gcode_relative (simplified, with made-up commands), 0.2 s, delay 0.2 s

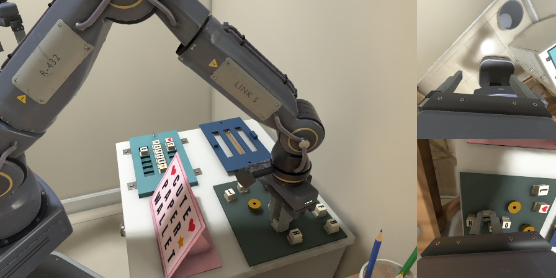R 317 -612 749, 0 0 -100, 60 80 0, 18. L 368 167 958, 0 0 -100, 0 -100 0, 110. Base. Camera -94 -667 1226, 72 37 -58, 46 -89 -1

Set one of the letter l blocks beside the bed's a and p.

T1 G91 G1 X0.1 Y0.3 Z5.2 A0.0 B0.0 C0.0 S12.9
